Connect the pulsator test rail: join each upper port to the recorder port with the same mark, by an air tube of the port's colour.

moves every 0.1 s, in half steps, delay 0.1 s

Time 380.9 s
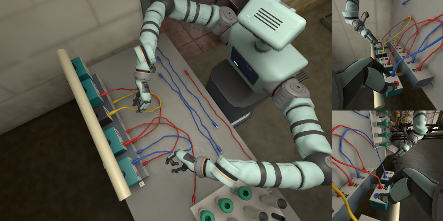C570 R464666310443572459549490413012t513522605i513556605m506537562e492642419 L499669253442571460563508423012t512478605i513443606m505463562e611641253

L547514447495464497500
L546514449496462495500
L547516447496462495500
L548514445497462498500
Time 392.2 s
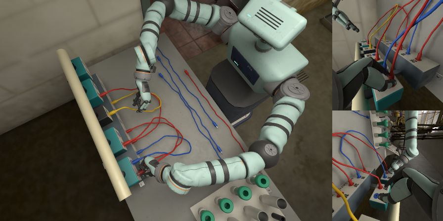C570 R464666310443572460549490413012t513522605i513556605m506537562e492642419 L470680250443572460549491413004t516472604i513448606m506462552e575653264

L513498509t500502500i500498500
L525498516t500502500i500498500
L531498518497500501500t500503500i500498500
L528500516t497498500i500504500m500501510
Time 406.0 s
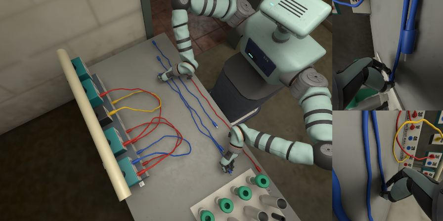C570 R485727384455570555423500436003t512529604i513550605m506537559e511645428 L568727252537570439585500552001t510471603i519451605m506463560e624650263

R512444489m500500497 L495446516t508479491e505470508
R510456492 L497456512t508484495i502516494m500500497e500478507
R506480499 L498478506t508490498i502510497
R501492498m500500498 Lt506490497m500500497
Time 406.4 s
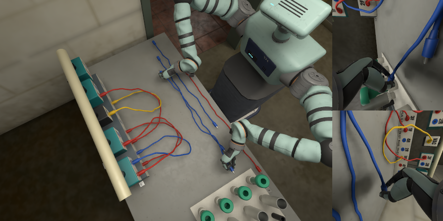C570 R487718382454570555423500436003t512528604i513551605m506537556e513639429 L567718255537570439586500552003t512472604i513451605m506463557e626645264

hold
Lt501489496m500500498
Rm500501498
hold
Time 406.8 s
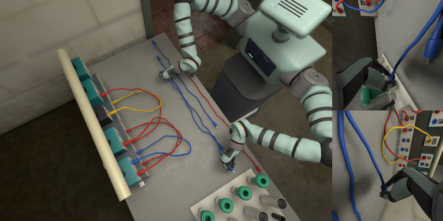C570 R487718381455570555423500436003t512528604i513551605m506537554e513639429 L567718255537570439585500552003t514473604i514450606m506463554e626644264

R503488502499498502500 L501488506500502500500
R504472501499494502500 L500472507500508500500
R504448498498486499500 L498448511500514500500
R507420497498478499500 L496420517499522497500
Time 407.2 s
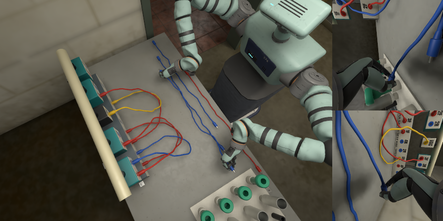C570 R487712381452570552427500432004t512528604i513551605m506538553e514636434 L566712256534570437588500547003t514473604i514450606m506463554e630642264

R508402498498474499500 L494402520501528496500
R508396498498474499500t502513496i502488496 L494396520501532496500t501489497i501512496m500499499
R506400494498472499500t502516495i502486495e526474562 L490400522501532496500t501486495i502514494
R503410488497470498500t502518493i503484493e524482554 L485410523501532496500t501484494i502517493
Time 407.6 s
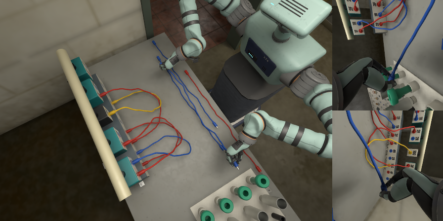C570 R488693380444571542440499420004t513528604i513551605m506538553e518630446 L564693259522569431596497528004t514473604i513450606m506462553e640638265

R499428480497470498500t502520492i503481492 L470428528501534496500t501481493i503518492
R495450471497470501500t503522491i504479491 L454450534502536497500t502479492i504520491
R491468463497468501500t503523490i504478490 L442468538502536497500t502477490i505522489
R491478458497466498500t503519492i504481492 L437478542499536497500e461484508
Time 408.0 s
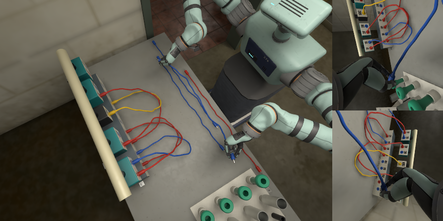C570 R488679373436572526460498408003t513529604i513551605m506538553e522628455 L556679266505570429600494501003t514472604i513451605m506462553e643635266

R491480458497466498500t503521491i504479491 L435480544499538497500e458486509
R490480460496468499500t503522490i504478490 L435480544501538496500e457490508
R490480457496468499500 L434482543502538497500e454492508
R490482457497466498500 L434482543502538497500
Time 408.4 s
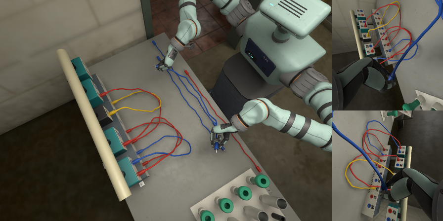C570 R485676363433574508484496401002t513530604i513551605m506538553e521630456 L540675275488570430596490473003t514472604i513451605m506462553e635632268

R490482457497466498500 L434480543502538497500
R490482457496466499500 L434482543502538497500
R490480457496466499500 L433482540501538498500
R490480457496466499500 L433482540501538498500t501478491
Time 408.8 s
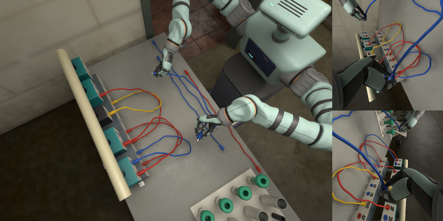C570 R482672352435575489510494401002t513530604i513551605m506538553e519631453 L524672285470572437584488447003t514472604i513451605m506462553e625631270

R490480457496466499500 L435482541501538496500
R490480457496466499500 L435482541501538496500
R489482459497468501500 L436482539501536498500
R490482460497470501500 L440484537501534498500
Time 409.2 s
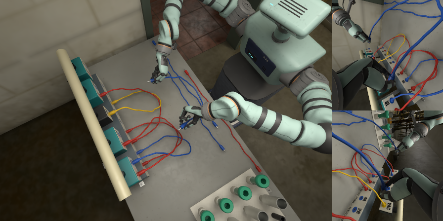C570 R479668342441575471535491407002t513530604i513551605m506538553e516635447 L508668294456573448565486425003t514472604i513451605m506462553e612633274

R495486468497476501500 L451486530501528498500
R498490482498484499500 L471490519500518500500
R501492491498490499500 L489492510500510500500
L499494504t500481492i504520491
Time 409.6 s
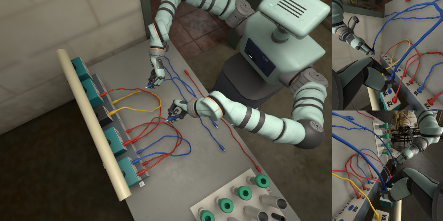C570 R478666335447575461549490414002t513530604i513551605m506538553e512641441 L498666300449574457550486415003t514472604i513451605m506462553e601637278

R504496501499500502500t502515495i503484494 Lt499488496i502513495
Rt501509498i502490497 Lt499491497i502510496
Rt501509497 Lt500490497
hold
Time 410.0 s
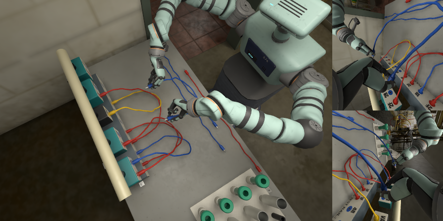C570 R478666335447575460550489414004t512528605i514551605m506538553e512641441 L498666300448575458549486414004t512473604i513450605m506462553e600637278

hold
L506498499
hold
hold
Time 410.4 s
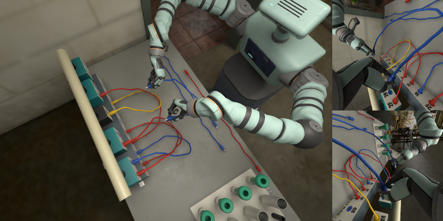C570 R478666335447575460550489414004t512528604i514551605m506538553e512641441 L498666300448575458549486414004t512473604i514451605m506462553e600637278

hold
hold
B501499500
B509494500
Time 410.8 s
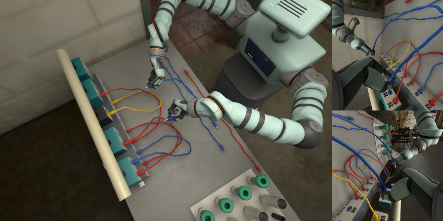C570 R478666335447575460550489414004t512528604i514551605m506538553e512641441 L498666300448575458549486414004t512473604i514451605m506462553e601637278

B522487500
B534480499
B541475499
B542475499
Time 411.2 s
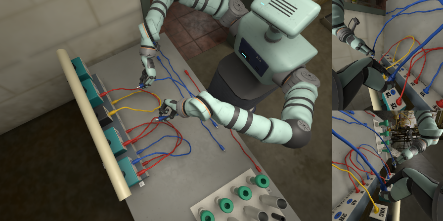C570 R462666335447575460550490414004t512528604i514551605m506538553e496642441 L482667300448575458549486414004t512473604i514451605m506462553e584638279

Lt502489497i501510497 B535479499
B524485500
Rt503510497 B510493500
hold
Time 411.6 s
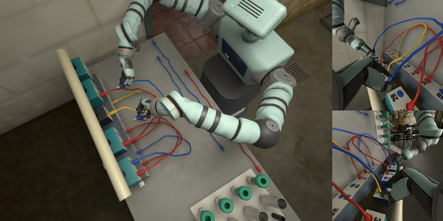C570 R447667337447575460550489414004t512528604i514551605m506538553e483641442 L468666301449575458549485414004t513473604i513450605m506462553e572637278

hold
hold
hold
hold
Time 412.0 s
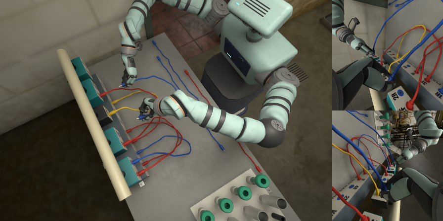C570 R450666337446574460550490414004t513528604i514551605m506538553e484641442 L470666301448574458549486414004t513473604i513450605m506462553e572637279

L501496503
hold
hold
R504496501
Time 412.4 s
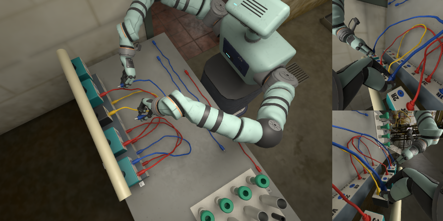C570 R449666337447575460550489414004t513528604i514551605m506538553e484641442 L469666301448574458549486414004t513473604i513450605m506462553e572637279

hold
hold
hold
hold
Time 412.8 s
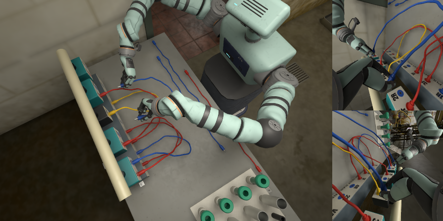C570 R449666336447575460550489414004t513528604i514551605m506538553e484641442 L469666301448575458549486414004t513473604i513450605m506462553e571637279

hold
hold
hold
hold
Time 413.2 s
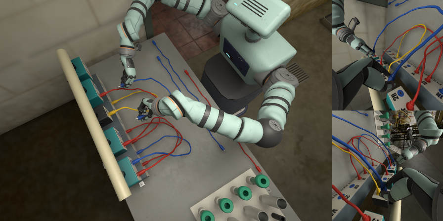C570 R449666336447575460550489414004t513528604i514551605m506538553e484641442 L470666301448575458549486414004t513473604i513450605m506462553e572637279

hold
hold
hold
hold
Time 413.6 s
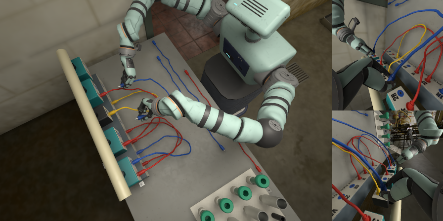C570 R449666336447575460550489414004t513528604i514551605m506538553e484641442 L469666301448575458549486414004t513473604i513450605m506462553e572637279

hold
hold
hold
hold
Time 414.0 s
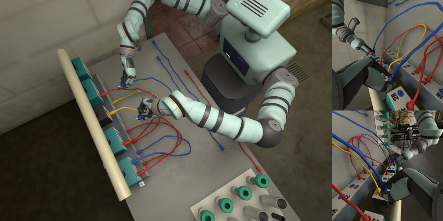C570 R449666336447575460550489414004t513528604i514551605m506538553e484641442 L469666301448575458549486414004t513473604i513450605m506462553e572637279

hold
hold
hold
R500512500 L502498501
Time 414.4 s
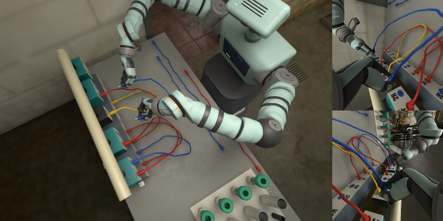C570 R449666336447575460550489414004t513528604i514551605m506538553e484641442 L469666301448575458549486414004t513473604i513450605m506462553e572637279

R497530498 L500502500
R492556495 L499506497
R488576490 L498508496
R486586488e486544481 L496510495
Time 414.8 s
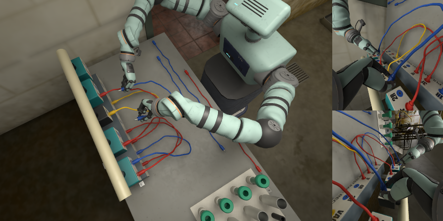C570 R447676335447575460550489414004t513528604i514551605m506538553e482645441 L469667300448575458549486414004t513473604i513450605m506462553e571638279

R487590491e488546482 L494514494
R490588493502500501500e489548481 L493518493
R492584495e490550482 L492522495
R496584495e490554482 L490528493
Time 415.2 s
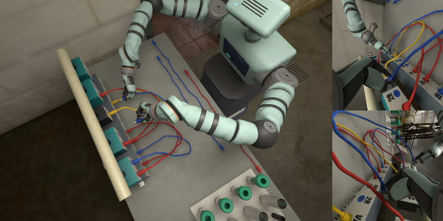C570 R444699333447575461550490414004t514528604i514551605m506538553e479657437 L466672299448575458549486414004t513473604i513450605m506462553e569641278

R495580497t500511497e494552484 L487534491
R493568493 L480530490
R491554492 L475524486
R488538490 L470522483
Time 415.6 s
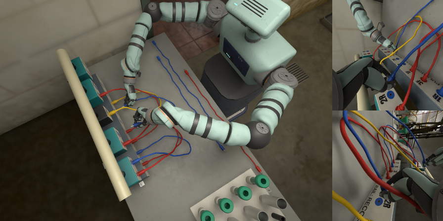C570 R441715331447575461550490414004t513528605i514551605m506538553e478667434 L462680296448575458549486414004t513473604i513450605m506462553e565646279

R483522489 L467516481t503488496i502511496
R487512491t501513496i501488496 L474510485t503485495i503514495
R493506496t502515495i502486495 L485506490t503483494i503516494
R499500497t501512496i501489496 L495500497t502485495i502514495
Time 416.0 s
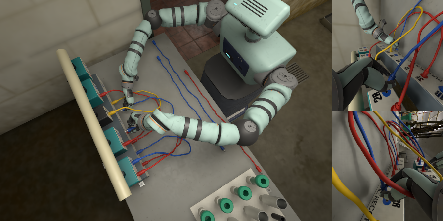C570 R438720329447575461550490414003t512529604i513551605m506538553e478673431 L455683292448575458549486414004t514472604i514450605m506462553e560650283

Lt501489497i500510497
hold
hold
Lt501490497i502511496
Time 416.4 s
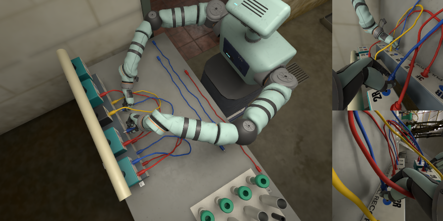C570 R438720329446575461550490414003t512529604i513551605m506538553e478673431 L455683292448575458549486414004t514472604i513450606m506462553e560651283

hold
hold
hold
R498494499 L495494497
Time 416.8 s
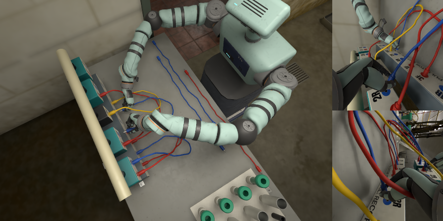C570 R438720329446575461550490414003t512529604i513551605m506538553e478673431 L455683292448575458549486414004t514472604i513450605m506462553e560651283

R492492495 L488492492
R490494493 L487492491
R491494492 L487494494
R490492493 L492494495
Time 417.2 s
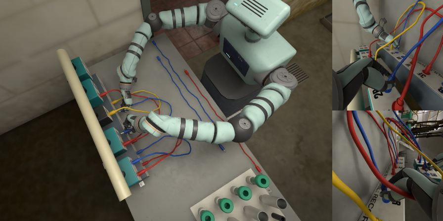C570 R435719328446575461550490414003t512529604i513551605m506538553e479674429 L452683291448575458549486414004t514472604i513450605m506462553e557652285

R492492495 L495494497
R497492498 L498490499
R498492499 L500488500
Rt501514495i502487495 L500488500t500487495i502513495
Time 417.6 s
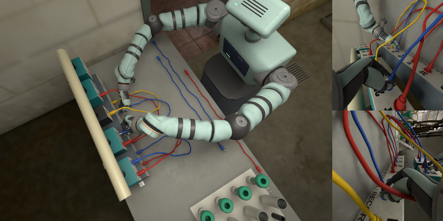C570 R433718327446575461550490414003t513529604i513551605m506538553e479675426 L450682290448575458549486414004t514472604i513450605m506462553e555652287

Rt502516494i503485494 L500490500t500485494i502515494
Rt502519493i503482493 Lt500482493i503517493
Rt502521492i504480492 Lt500481492i503520492
Rt502523490i504478490 L504496498t501479491i504522490
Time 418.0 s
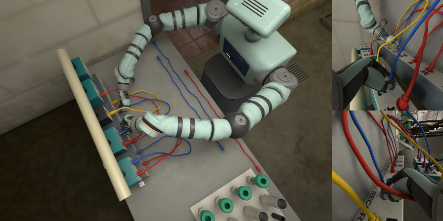C570 R433718327446575460550490414003t513529604i513551605m506538553e479675426 L450681290448575458549486414003t515472604i514450605m506462553e554652288

Rt502524490i504477490 Lt501478490i502523489
hold
L502496501497500501500
hold
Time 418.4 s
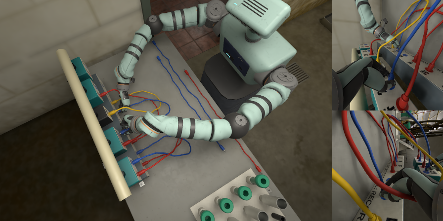C570 R433718327446575461550490414003t513529605i515550605m506538553e479675426 L450681290448575458549485414003t514471604i513450605m506462553e554652288

hold
R503496499
R499496497 L501496496
R495498497 L497496493
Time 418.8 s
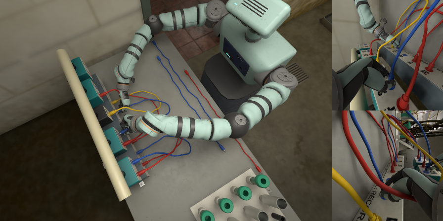C570 R433718327446575461550490414003t513529605i515550605m506538553e479675426 L450680290448574457549485414003t514471604i513450605m506462553e554652288

R492498495 L494498491
R490498493 L491500492
hold
L497498493t499479491
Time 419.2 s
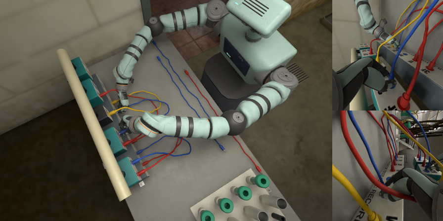C570 R432718326446575460550490414003t514529605i515550605m506538553e479677424 L449680289448574458549485414002t516471604i513450605m506462553e552653291

hold
R497500498
hold
R496500495 L495500492
R494500494 L494500491t497479491
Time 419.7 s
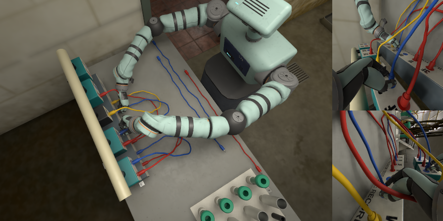C570 R432718326446574460550490414003t514529605i515550605m506538553e479677424 L448680289448574458549485414002t516471604i513450605m506462553e552653291

R494500494
hold
hold
hold
